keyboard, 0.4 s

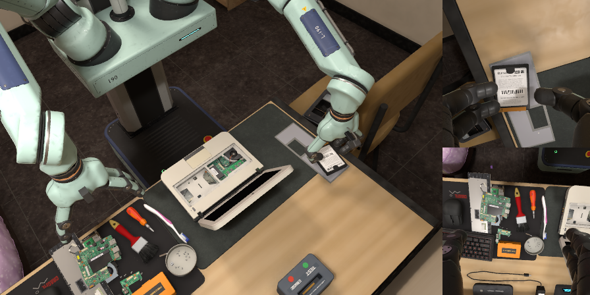R -323 723 342, 0 100 0, 77 0 64, 152, tips 0 -92 177, 15 90 178, -15 90 178. L 245 903 587, 0 100 0, -90 0 -43, 51, tips 0 38 161, 15 -36 163, -15 -36 163. Camera 958, -6 82 57, 100 8 0

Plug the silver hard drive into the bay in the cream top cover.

L> d6 f12 w5 z15 thumb 0 5 7 index 0 -4 6 middle 0 -4 6
